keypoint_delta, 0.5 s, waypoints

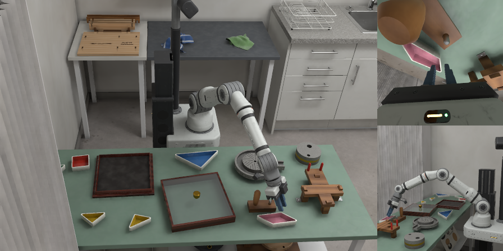R 449 1350 1202, 38 89 -26, 56 0 83, 22. Base. Camera 1419, 2 61 79, 100 -3 0

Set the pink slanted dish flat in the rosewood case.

R420487463498501503498501503
